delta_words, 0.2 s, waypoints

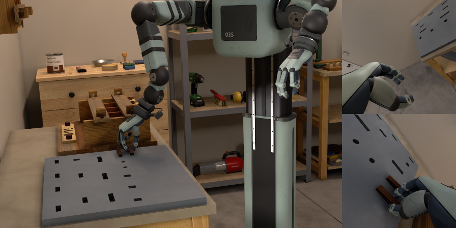R -167 506 1667, 0 100 0, -97 0 -23, 10, tips 13 27 105, 20 49 106, 5 49 106, -9 33 56. L 306 271 1337, 0 100 0, 74 0 67, 35, tips 13 -16 104, 20 -63 105, 5 -63 105, -8 -34 55. Base. Camera 540, -1 23 97, 100 5 0

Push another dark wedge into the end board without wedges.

R up 2 close 10t502515494i499491497m500492496r500500498 L right 0 close 1t500500500i500500500m500501500r500500500 B500500500
